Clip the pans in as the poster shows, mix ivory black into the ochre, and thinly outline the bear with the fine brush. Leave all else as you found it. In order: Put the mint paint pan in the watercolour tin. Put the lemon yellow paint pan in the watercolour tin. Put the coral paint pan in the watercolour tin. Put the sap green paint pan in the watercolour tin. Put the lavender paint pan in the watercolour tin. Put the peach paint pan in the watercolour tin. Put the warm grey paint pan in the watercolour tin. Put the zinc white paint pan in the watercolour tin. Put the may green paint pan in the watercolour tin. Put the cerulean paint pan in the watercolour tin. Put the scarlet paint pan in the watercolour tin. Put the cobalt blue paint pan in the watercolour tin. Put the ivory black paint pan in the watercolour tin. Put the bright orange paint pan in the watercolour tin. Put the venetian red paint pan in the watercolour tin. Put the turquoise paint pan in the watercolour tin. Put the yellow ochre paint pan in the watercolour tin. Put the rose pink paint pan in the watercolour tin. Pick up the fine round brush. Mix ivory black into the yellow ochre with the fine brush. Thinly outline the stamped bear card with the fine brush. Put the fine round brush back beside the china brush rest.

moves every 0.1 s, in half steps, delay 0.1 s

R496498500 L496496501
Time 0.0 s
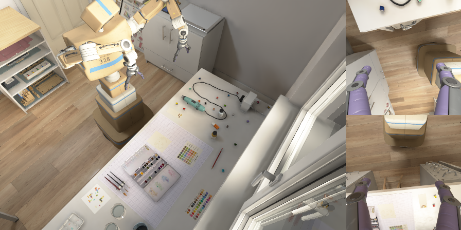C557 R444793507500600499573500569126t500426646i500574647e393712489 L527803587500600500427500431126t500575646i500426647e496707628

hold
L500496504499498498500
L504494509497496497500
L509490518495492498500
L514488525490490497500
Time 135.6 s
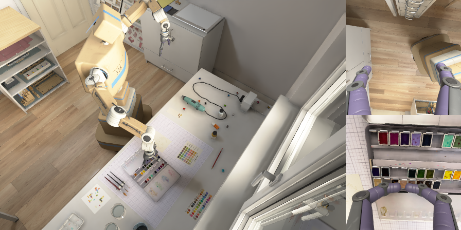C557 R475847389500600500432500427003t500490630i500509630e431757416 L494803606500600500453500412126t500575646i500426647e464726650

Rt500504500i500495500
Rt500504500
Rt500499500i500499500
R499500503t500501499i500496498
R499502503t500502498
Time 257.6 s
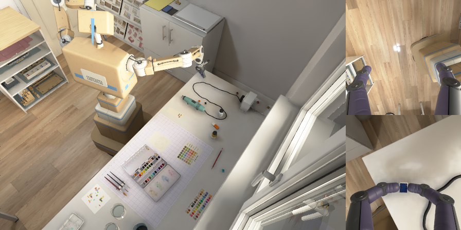C557 R572846579523597511543500410013t500485630i500515630e528758529 L358803646500600500573500432126t500575646i500426647e308726628

R497424499
R497442499
R497468499
hold
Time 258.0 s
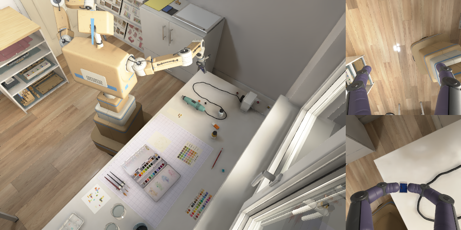C557 R572833579523597512543500410013t500485630i500515630e528752526 L358803646500600500573500432126t500575646i500426647e308726628

hold
R496496500
hold
B500500498
B499500492
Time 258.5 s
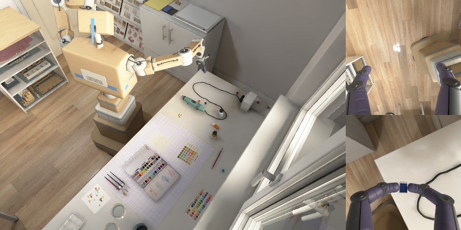C557 R572833579523597511543500410013t500485630i500515630e527751527 L358803646500600500573500432126t500575646i500426647e308726628

B497500483
B495501473
R499496496 B493501462
B491501453
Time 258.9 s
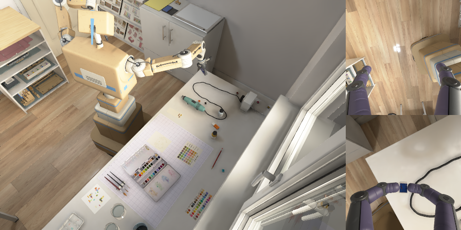C557 R573833570524597510539500408013t500485630i500515630e527751520 L363803646500600500570500429126t500575646i500426647e312726631

B489501445
B488501438
B487501431
B486501424
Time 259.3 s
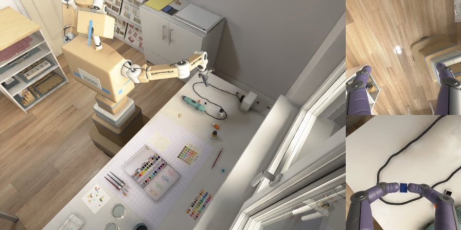C557 R574832538525597506525500403013t500485630i500515630e521751496 L378803645500600500559500419126t500575646i500426647e325726638

B485502422
B484502417
B484502416
B484502413
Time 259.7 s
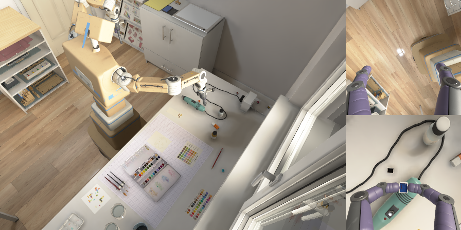C557 R568833491526597501503500400013t500485630i500515630e506751462 L400803640500600500539500408126t500575646i500426647e347726644

B483502413
B484502415
B485502418
B485502420
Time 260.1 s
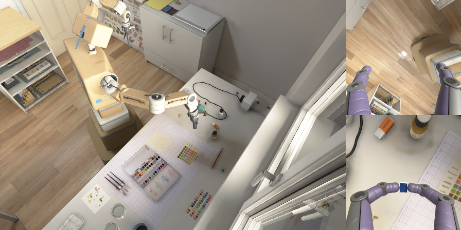C557 R549833444525597495479500402013t500485630i500515630e482751430 L422803628500600500516500401126t500575646i500426647e371726645

B486501426
B487501433
B488501440
B490501448
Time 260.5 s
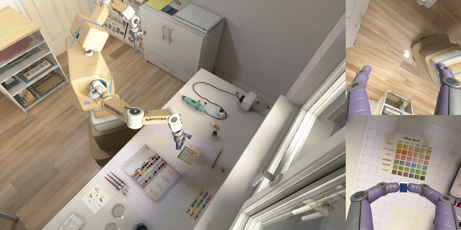C557 R523833406524597489458500409013t500485630i500515630e454751407 L439803614500600500494500400126t500575646i500426647e393726641

B492501454
B493501464
B495501473
B497500484
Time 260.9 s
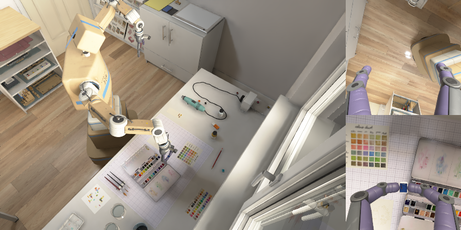C557 R502833385522597486446500416013t500485630i500515630e433751395 L448803603500600500480500402126t500575646i500426647e407726636

hold
hold
hold
hold
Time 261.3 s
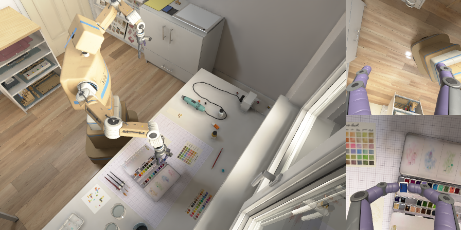C557 R499833382521597486444500417013t500485630i500515630e431751395 L449803601500600500478500402126t500575646i500426647e408726635

hold
R494498502
R483504507500504500500
R470512510500508500500
R452522515500512500500
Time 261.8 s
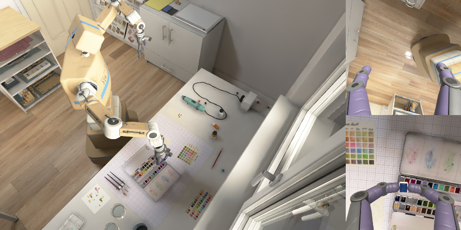C557 R498833383521597485443500418013t500485630i500515630e431752394 L449803601500600500478500402126t500575646i500426647e408726635

R441530519500516500500
R441532519500516500500
R450530516500514500500
R465526510502510499500
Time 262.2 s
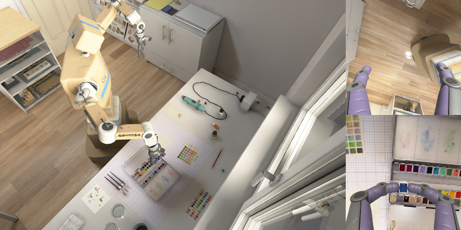C557 R488839386520596483435500424013t500485630i500515630e424755388 L449803601500600500478500402126t500575646i500426647e408726635

R481520506
R491508504501502502500
hold
R499496503
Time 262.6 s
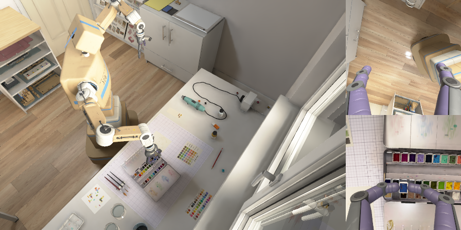C557 R483844387519597482432500427013t500485630i500515630e421757386 L449803601500600500478500402126t500575646i500426647e408726635

hold
hold
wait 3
R498506501
R497514499
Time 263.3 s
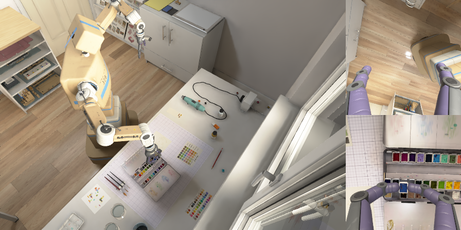C557 R483844387518597482432500427013t500485630i500515630e422757387 L449803601500600500478500402126t500575646i500426647e408726635

R497514499
R498508501499502498500
hold
R498498501
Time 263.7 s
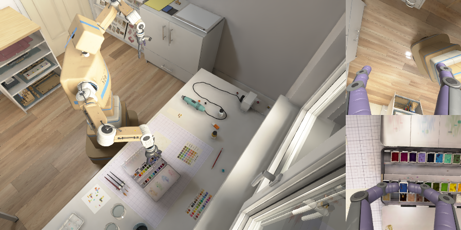C557 R483848387519597482431500428013t500485630i500515630e422758387 L449803601500600500478500402126t500575646i500426647e408726635

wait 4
R496496501
hold
hold
hold
Rt500500501
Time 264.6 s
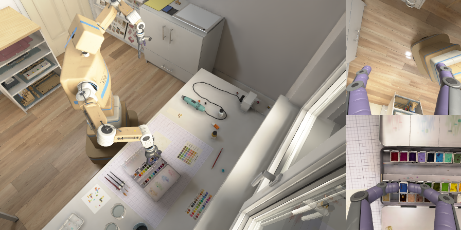C557 R483848387519597482431500428013t500485630i500515630e422758387 L449803601500600500478500402126t500575646i500426647e408726635

Rt500501500i500499500
Rt500498500i500502500
Ri500503500
hold
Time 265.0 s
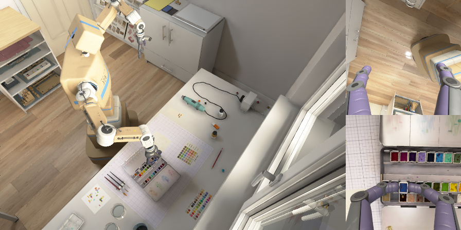C557 R483848387519597482431500428014t500485630i500515631e422758387 L449803601500600500478500402126t500575646i500426647e408726635

Rt500499500
Rt500499500
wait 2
R498492501t500501500
R496490501t500503499i500497498
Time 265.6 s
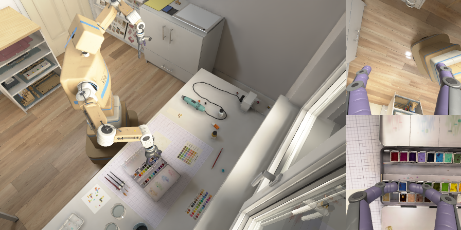C557 R483848387519597482431500428018t500482630i500517631e422758387 L449803601500600500478500402126t500575646i500426647e408726635

R497490503t500505500i500495500
R498494505
Rt500503501i500496501
Rt500500499i500498499
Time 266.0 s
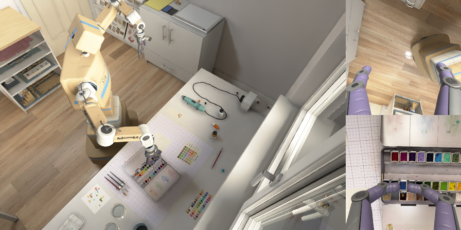C557 R483847387519597482431500428010t500487630i500514630e422758387 L449803601500600500478500402126t500575646i500426647e408726635

Rt500501500i500498500
Rt500500499i500497499
Rt500503501i500496501
Rt500504501i500496501
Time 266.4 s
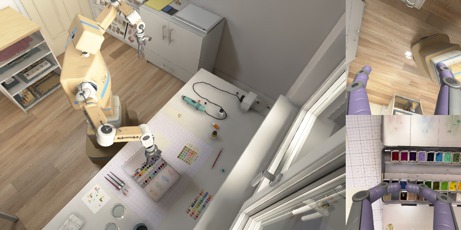C557 R483847388519597482431500428006t500488629i500510630e422758387 L449803601500600500478500402126t500575646i500426647e408726635

Ri500496501
Rt500504500i500495500
Ri500499499
Rt500502498i500496497
R498502501t500502498
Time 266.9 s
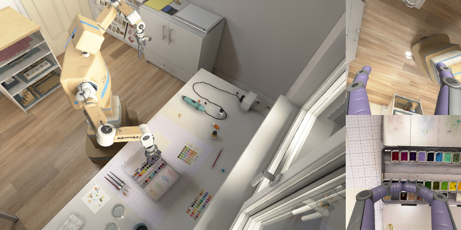C557 R483847388519597482431500428000t500492631i500506631e422758387 L449803601500600500478500402126t500575646i500426647e408726635

R498504501i500496498
R498506501
hold
Rt500503499i500494498
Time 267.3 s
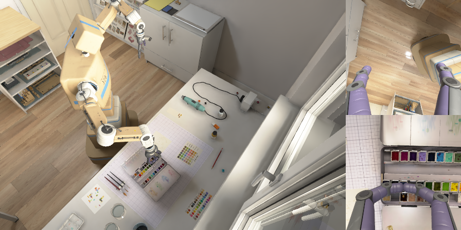C557 R483848387519597482431500428000t500493629i500506630e422758387 L449803601500600500478500402126t500575646i500426647e408726635

Ri500493497
hold
hold
R496486501i500495497
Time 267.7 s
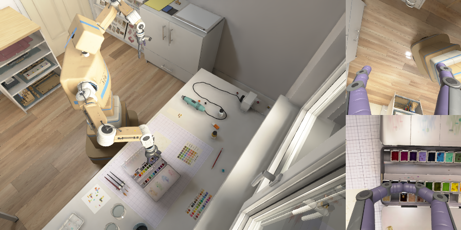C557 R483848387519597482431500428000t500493629i500505630e422758387 L449803601500600500478500402126t500575646i500426647e408726635

R496472501t500499500i500500499
R498458501t500496500i500505500
R499452503t500494500i500507500
R499450503t500494501i500508501
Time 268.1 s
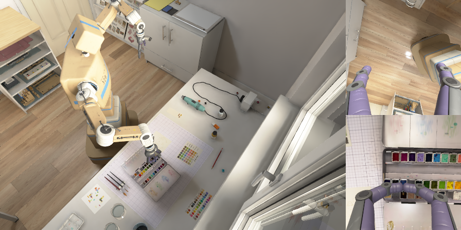C557 R483844387519597482431500428000t500491630i500507630e421757386 L449803601500600500478500402126t500575646i500426647e408726635

R498452501t500495500
R496458501t500496500i500505500
R498464501
R499478503
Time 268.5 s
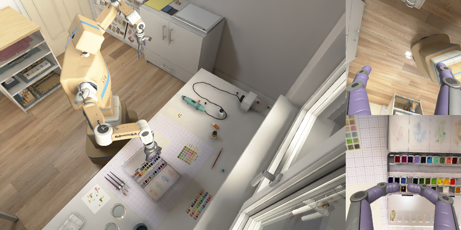C557 R483835387519597482431500428013t500485630i500514631e420754386 L449803601500600500478500402126t500575646i500426647e408726635

hold
hold
hold
hold
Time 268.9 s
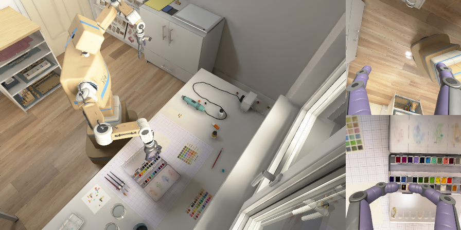C557 R483832388519597482431500428016t500483630i500516630e420753386 L449803601500600500478500402126t500575646i500426647e408726635

B501499505
B503499516
R498496501 B505498528
B507497539
B508496549
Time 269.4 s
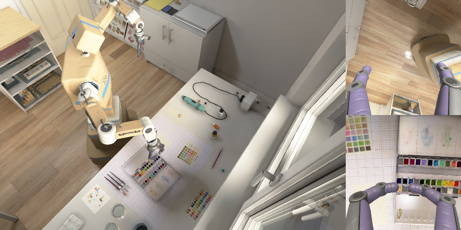C557 R489832392520597483434500425016t500483630i500516630e427753388 L446803604500600500482500402126t500575646i500426647e404726637

B510495559
B512494568
B513494574
B514494580
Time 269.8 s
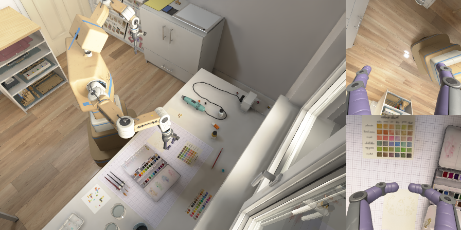C557 R512832412522597486447500415016t500483630i500516630e451753398 L436803614500600500498500400126t500575646i500426647e389726640

B514494581
B515494584
B515494582
B514493581
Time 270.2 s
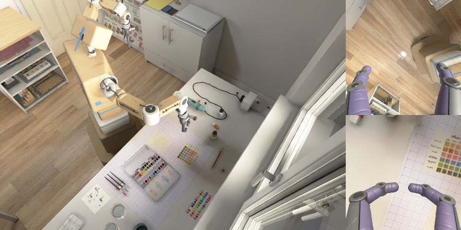C557 R538832447525597492468500405016t500483630i500516630e482753419 L418803626500600500521500402126t500575646i500426647e366726640

B513494576
B512495570
B511495560
B509495553
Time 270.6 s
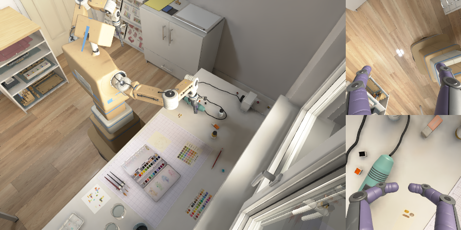C557 R555832484526597497489500401016t500483630i500516630e506753445 L399803633500600500542500409126t500575646i500426647e345726636

B507496542
B505498531
B503499518
hold
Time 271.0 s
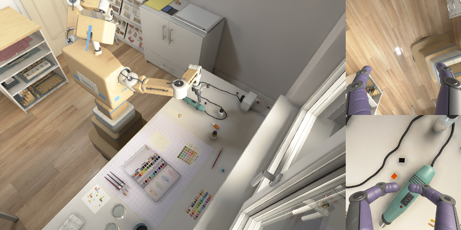C557 R562832507526597500502500400016t500483630i500516630e518753462 L387803635500600500553500415126t500575646i500426647e334726631

hold
hold
hold
hold
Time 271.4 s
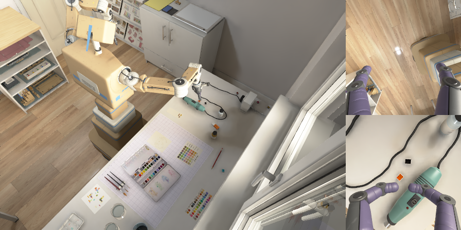C557 R562832510526597501503500400016t500483630i500516630e519753464 L386803636500600500554500416126t500575646i500426647e333726631

R509506496500492500500
R523516493499482503500t500499500i500501500
R536526492499472503500
R540530493499466503500t500498500
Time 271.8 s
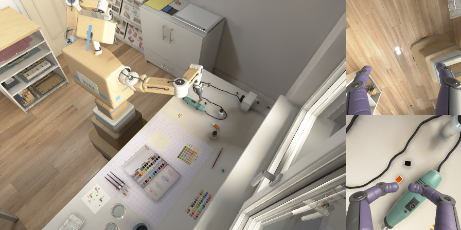C557 R564834509525597502509500400016t500483630i500516630e519754464 L386803636500600500554500416126t500575646i500426647e333726631

R539532491501466502500t500499500i500501500
R538532491501468502500
R527528493500476500500
R514520497500484500500
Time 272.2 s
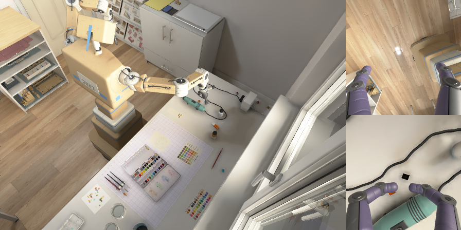C557 R574842507521598507533500406019t500482630i500518630e520757469 L386803636500600500554500416126t500575646i500426647e333726631

R504510499
hold
R497496499501500497500
hold
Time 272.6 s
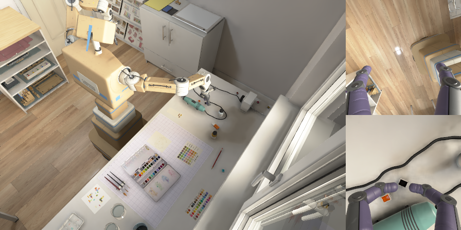C557 R575845507520598508538500408019t500482630i500518630e520758470 L386803636500600500554500416126t500575646i500426647e333726631

hold
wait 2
R496496501
hold
R496498501
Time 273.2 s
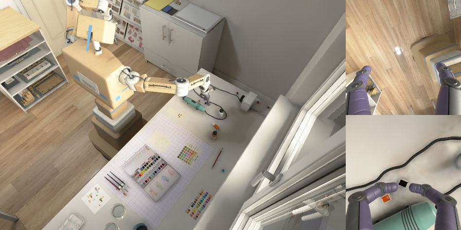C557 R575845507521597509538500408019t500482630i500518630e520758469 L386803636500600500554500416126t500575646i500426647e333726631

hold
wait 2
R498498501t500502500i500498500
R498500501i500498499
R496502500t500505500i500495500
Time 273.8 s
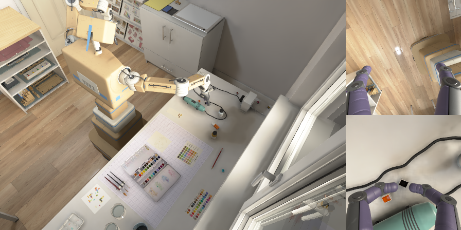C557 R575845508521597509538500408018t500483630i500517630e520758469 L386803636500600500554500416126t500575646i500426647e333726631

R496504500i500495500
R497504499t500504500
R498506501t500503500i500495500
R496508500t500503500i500495500
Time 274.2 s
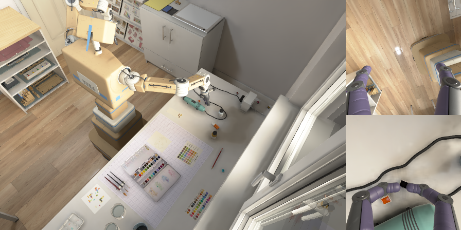C557 R575847508521597509538500408009t500487630i500513630e520759469 L386803636500600500554500416126t500575646i500426647e333726631

R497510499t500503500i500495500
R506506493t500504500i500495500
R514502488t500504500i500496500
R520500479t500504500
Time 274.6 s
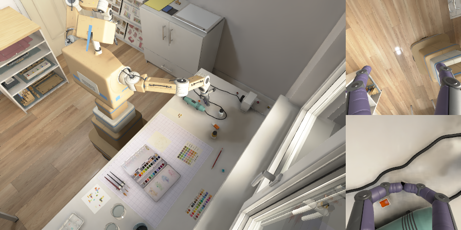C557 R575849507521597509538500408000t500491630i500507630e520760470 L386803636500600500554500416126t500575646i500426647e333726631

R523500478t500499500i500499500
R525500475t500500499i500498499
R523498478
R515492483t500501500
